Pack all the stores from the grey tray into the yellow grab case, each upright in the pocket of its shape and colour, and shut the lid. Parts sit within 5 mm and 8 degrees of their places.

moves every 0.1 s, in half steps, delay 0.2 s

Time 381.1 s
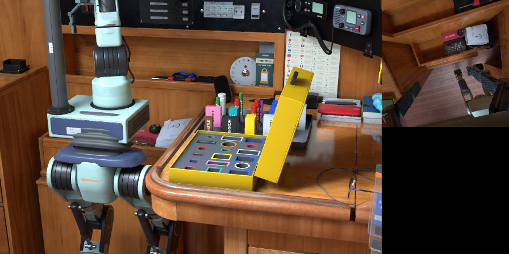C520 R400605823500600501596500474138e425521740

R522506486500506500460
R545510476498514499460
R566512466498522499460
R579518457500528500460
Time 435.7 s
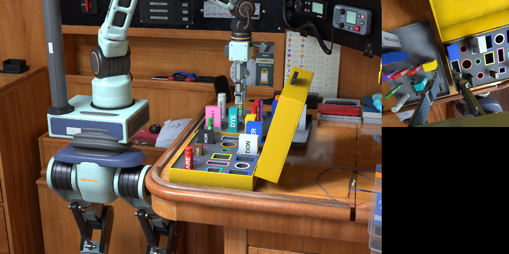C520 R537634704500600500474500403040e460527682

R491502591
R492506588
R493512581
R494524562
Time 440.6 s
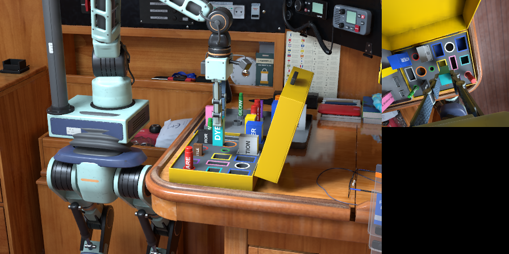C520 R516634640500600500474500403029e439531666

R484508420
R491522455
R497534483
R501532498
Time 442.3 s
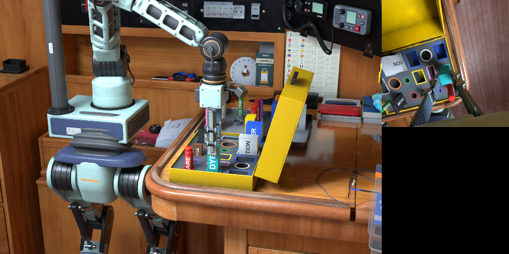C520 R513650626500600500474500403029e440541653

R500518500
R500508500
hold
hold
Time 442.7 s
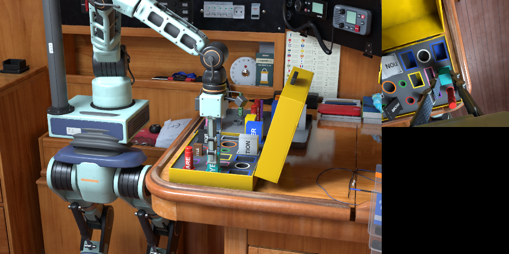C520 R513654626500600500474500403029e440543652

R500504500500500500510
R500504500500500500504
hold
hold
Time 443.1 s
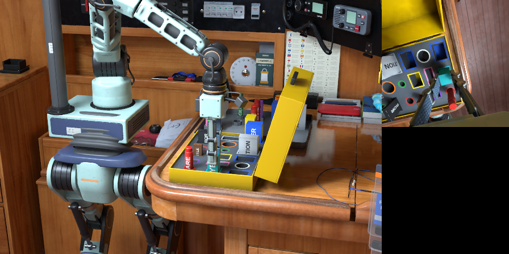C520 R513655626500600500474500403039e441543651

hold
hold
R500486500
R499464502
R501444507500494500500
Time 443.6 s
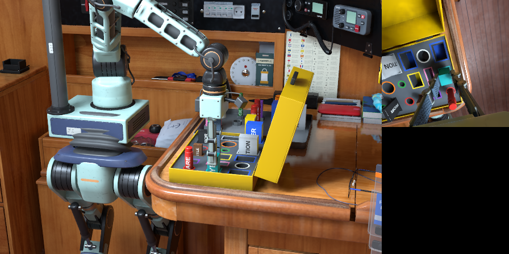C520 R513655626500600500474500403033e440542652

R507434517500482500500
R513438529502474501508
R520448546502468501500
R524464559500466500500
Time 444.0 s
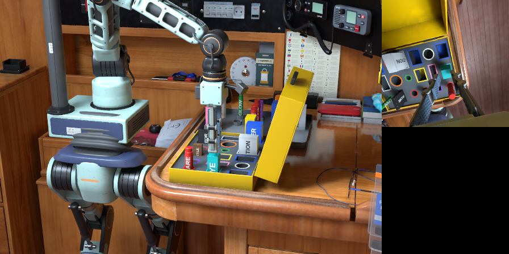C520 R514642628500600499483499402033e438538657

R524478568500464500500
R526488569502464501500e515490514
R528494570502464501500e519492512
R530498571500466500500e520498505
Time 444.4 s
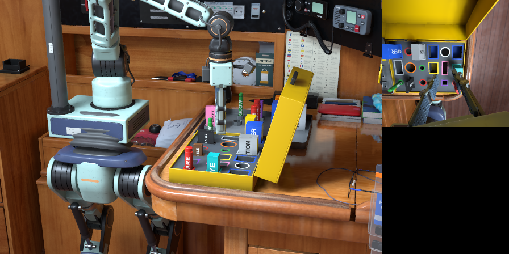C520 R520635643500600500512500401041e439535660

R527500571500466500500
R527500571500464500500
R528500570502464501500
R527500571502464501500
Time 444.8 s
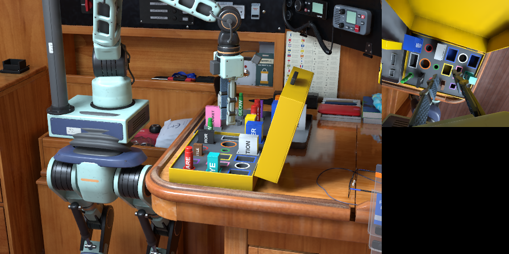C520 R526634657500600499535499406041e444535662

R528498570501466498500
R528498570501466498500
R528500570500466500500
R528500570502466501500
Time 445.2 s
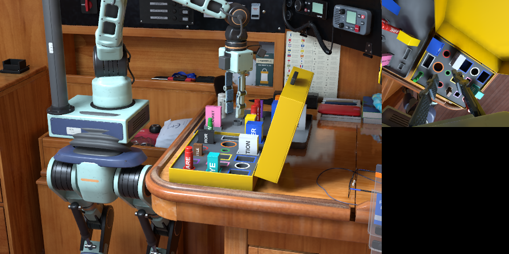C520 R532634673500600500559500419041e451536662

R528498570502466501500
R527500571501464498500
R529500572501464498500
R527500571500466500500
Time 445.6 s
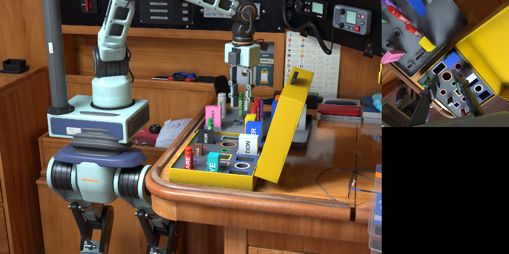C520 R539634690500600500580500440041e460538663

R528504570500466500500
R525506566500468500500
R524510561503470499500
R520520546503476499500
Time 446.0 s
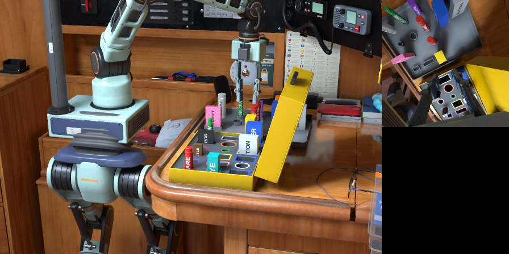C520 R545635705500600499593500463041e471542665

R509534522500488500500
R504536506
R500526500
R498514499501500498500
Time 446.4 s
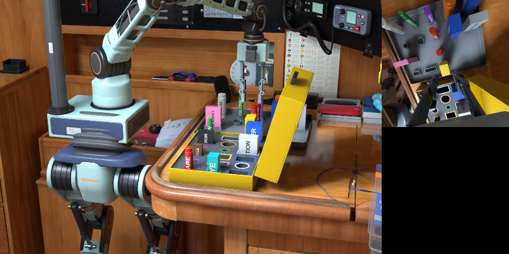C520 R548641712499600499596500474041e478546666

hold
hold
hold
R498514499
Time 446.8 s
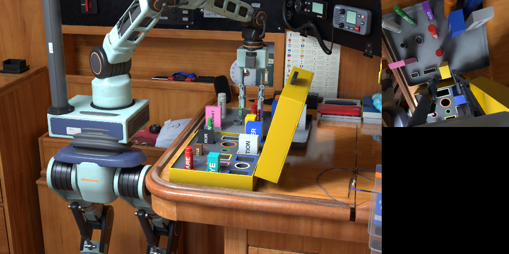C520 R548643712500600500596500474041e478546666

R496526498
R498532499
R500532500
R500530500
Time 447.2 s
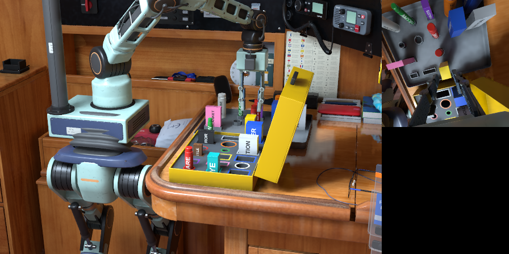C520 R547648711500600500596500474041e479548665

R498530499
R500526500
R500522500
R500512500
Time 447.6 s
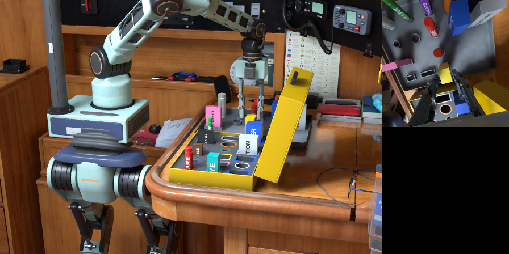C520 R547653712500600500596500474041e481550665

hold
hold
R500500500500498500484
hold
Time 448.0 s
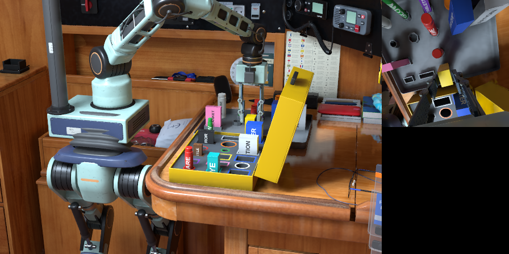C520 R547656712500600500597500474041e482551664

R500500500500500500500
hold
hold
hold
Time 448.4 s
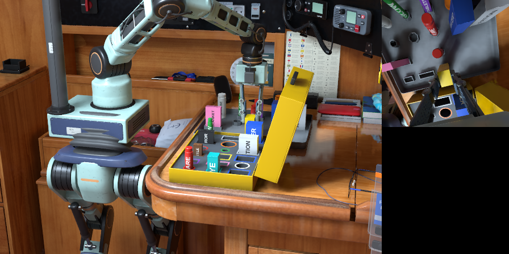C520 R547656712500600500597500474031e482551664

R500486500
R500464500
R500442500500504500500
R498430499500514500500
R501426498500524500500
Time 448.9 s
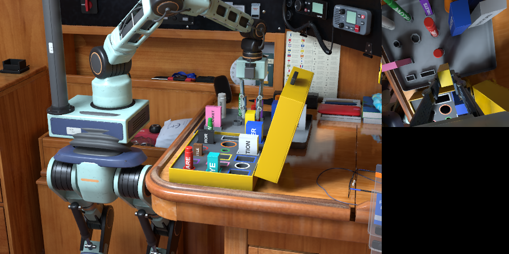C520 R547649712500600500596500473031e479548665

R501430498500530500500
R498442486499534502500
R493454470499534502500
R488470456500536500500
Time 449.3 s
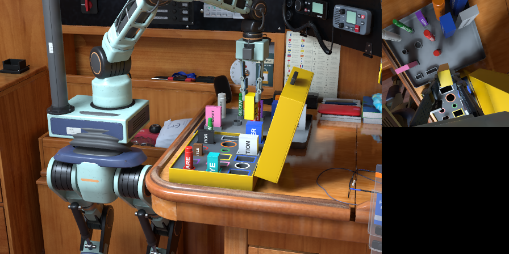C520 R547632709500600500587500450031e473541669

R480484446500536500500
R476494441500536500500
R474496440500536500500
R473496442500534500500
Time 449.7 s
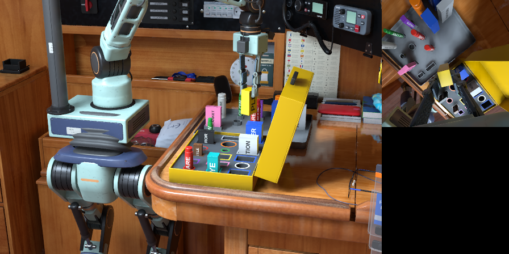C520 R543629699500600500572500430031e464536668

R471496441499534502500
R472498439499536502500
R473498442500536500500
R473496442498536499500
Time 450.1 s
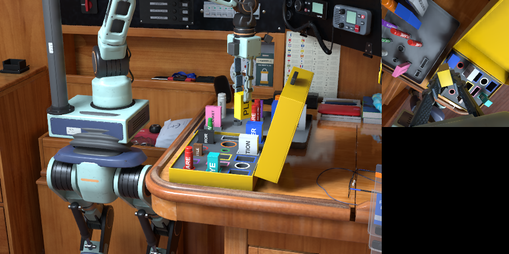C520 R536628684500600500547500412031e455533668

R471496441499534502500
R471498441499534502500
R473498442500536500500
R473500442500536500500
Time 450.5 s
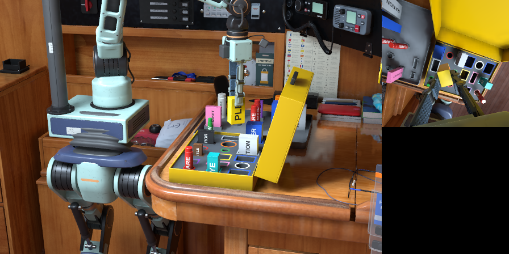C520 R531628673500600500526500403031e447530669

R472502439497536501500
R473508442497534501500
R473514446500534500500
R476522450500534500500
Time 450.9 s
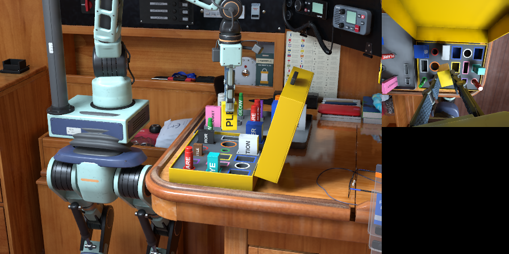C520 R524629658500600500495500400031e442529670

R481532462500532500500
R489540477498524499500
R496542489498512499500
R499538497
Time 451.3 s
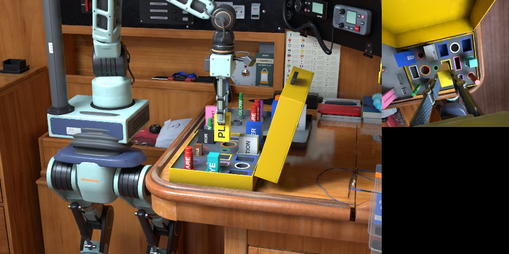C520 R520636651500600500476500403031e441530668

R500528500
R502514501
hold
hold
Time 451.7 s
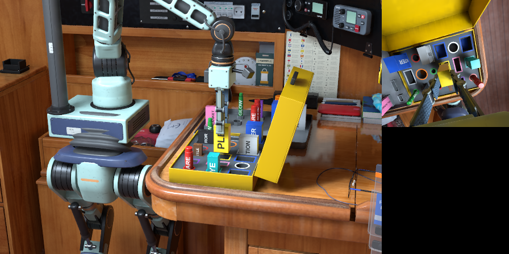C520 R520642651500600500474500403031e443532665

hold
R497502501e502498505
R496508503e503498504
R499516502e504502496
R500524500e507508490
